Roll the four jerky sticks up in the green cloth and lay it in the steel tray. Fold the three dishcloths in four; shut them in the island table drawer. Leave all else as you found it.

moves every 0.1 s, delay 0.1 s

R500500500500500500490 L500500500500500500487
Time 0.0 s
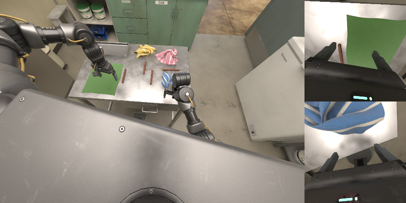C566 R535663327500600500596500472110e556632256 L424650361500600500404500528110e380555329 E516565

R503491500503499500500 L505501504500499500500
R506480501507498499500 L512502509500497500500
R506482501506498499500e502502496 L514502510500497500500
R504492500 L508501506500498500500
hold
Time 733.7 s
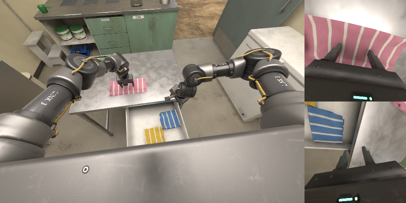C561 R536655343491593536442465574041e599570327 L450672382498599517599500513080e434571319 E493560

L499504500500500500493
hold
hold
hold
hold
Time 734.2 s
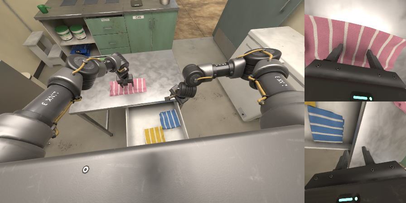C561 R536656343491593536442465574041e599570327 L450672382498599517599500513073e434572320 E493560

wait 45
L500505500500500500492
hold
L500504499
hold
L499504499500500500493
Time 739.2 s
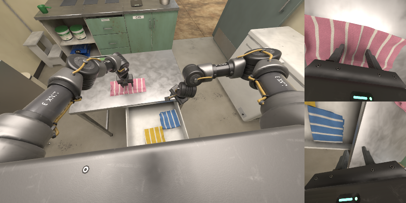C561 R536655343491593536442465574041e599570327 L450672382498598517599500513065e434571320 E493560

hold
hold
hold
L499505499499500500492
hold
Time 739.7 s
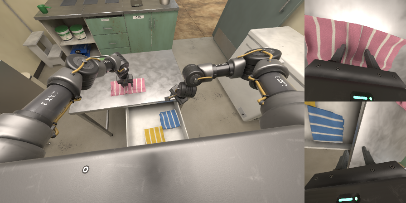C561 R536655343491593536442465574041e599570327 L450672382498598517599500513050e434572320 E493560

L500504499
hold
L500504499500500500493
hold
L499505499
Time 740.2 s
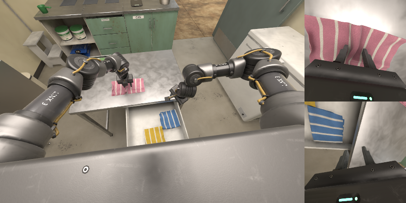C561 R536655343491593536442465574041e599570327 L450672382498598517599500513044e434572320 E493560

hold
L499504499500500500492
hold
hold
hold
L499504499500500501493
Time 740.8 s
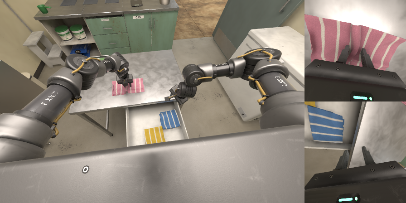C561 R536655343491593536442465574041e599570327 L450672382498598517599500513036e433571320 E493560

hold
L500505498499500500500
hold
L500504499500500500492
hold
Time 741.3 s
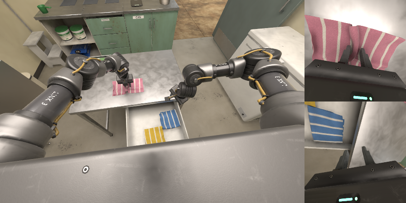C561 R536655343491593536442465574041e599570327 L450672382498598517599500513023e434571320 E493560

L499505499
hold
L499504499499500500493
hold
hold
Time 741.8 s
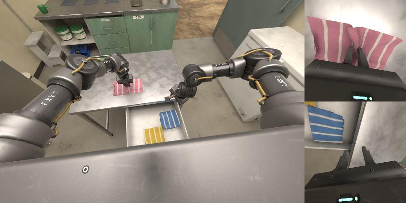C561 R536655343491593536442465574041e599570327 L450672382498598517599500513015e434572320 E493560

hold
L499505499500500500493
hold
hold
L500504498
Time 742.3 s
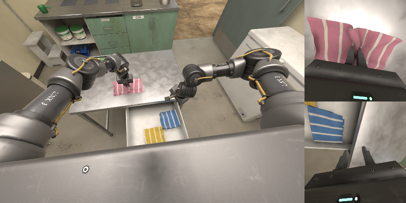C561 R536655343491593536442465574041e599570328 L450672382498598517599500513009e434572320 E493560

hold
L499505499
hold
hold
L500504499
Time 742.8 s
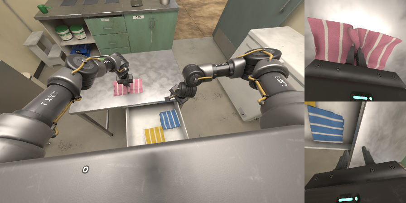C561 R536655343491593536442465574041e599570328 L450672382498598517599500513008e433571320 E493560

hold
hold
hold
hold
hold
L500505499
hold
hold
L500504499
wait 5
L500505499
hold
hold
L500504499
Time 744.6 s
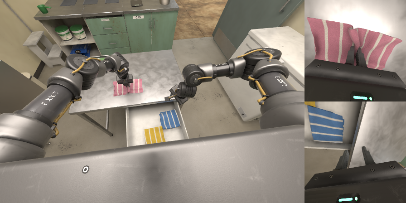C561 R536655343491593536442465574041e599570328 L450672382498598517599500513008e434571320 E493560

hold
hold
hold
hold
hold
L500505499
hold
L500504499
hold
hold
hold
hold
hold
hold
hold
L500505499
hold
L500504499
hold
hold
hold
hold
hold
hold
L500505499
hold
L500504499
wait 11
L500500500
hold
L500501501500500500495
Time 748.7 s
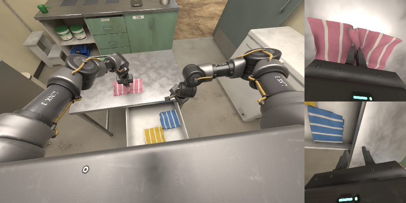C561 R536655343491593536442465574041e599570327 L450671382498598517599500513007e433571320 E493560

hold
hold
hold
L500501500500500500504
hold
hold
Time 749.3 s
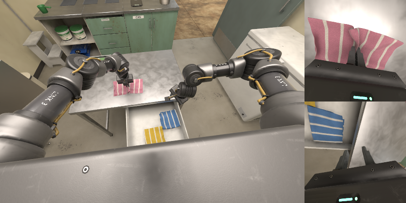C561 R536655343491593536442465574041e599570327 L450672382498598517599500513003e434571319 E493560

hold
L500501499500500500495
hold
hold
L499501500
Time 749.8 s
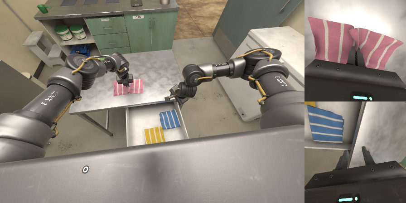C561 R536655343491593536442465574041e599570327 L450672382498598517599500513003e434571319 E493560

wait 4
L500493499
L500485498
L499478499
L499476498
L500475499
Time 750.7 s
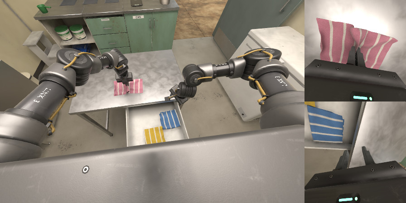C561 R536655343491593536442466574041e600570327 L450664381498598517599500513003e429564321 E493560

L501475499
L500474498
L500472498
L500472497
L501471497
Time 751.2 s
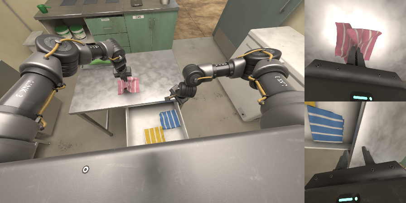C561 R536656343491593536442466574041e599570327 L450651380498598517599500513003e423554322 E493560

L501472496
L502474496
L502478495
L502482494500499500500
L502488491500494500500
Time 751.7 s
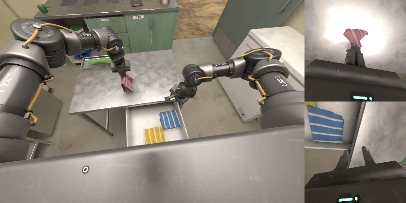C561 R536656343491593536442466574041e599570327 L451639378498598517599500513003e419545321 E493560

L503490489500488500500
L505493485499485500500
L508494481499485500500
L510495477500485500500
L511495474500484500500
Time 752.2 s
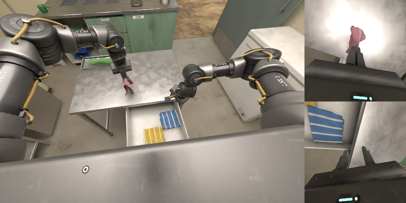C561 R536656343491593536442466574041e599570327 L454635370494598516593500536003e417543321 E493560

L511497472500484500500e501497500
L511498472499485500500e503492500
L508499482499491500500
L503499492
hold
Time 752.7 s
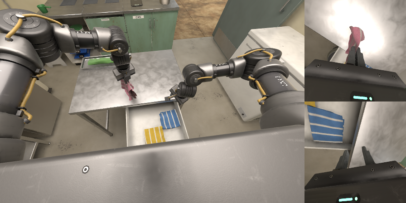C561 R536655343491593536442465574041e599570327 L458633360491599514585500553003e418541321 E493560

hold
hold
hold
hold
hold
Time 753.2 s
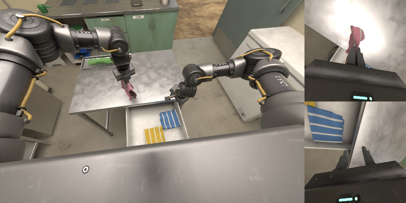C561 R536655343491593536442465574041e599570327 L458633360491599514585500553003e418541321 E493560

hold
L500500500
hold
hold
hold
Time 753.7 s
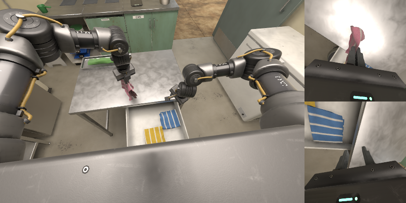C561 R536655343491593536442466574041e599570327 L458633360491599514585500553003e418541321 E493560

hold
hold
hold
hold
hold
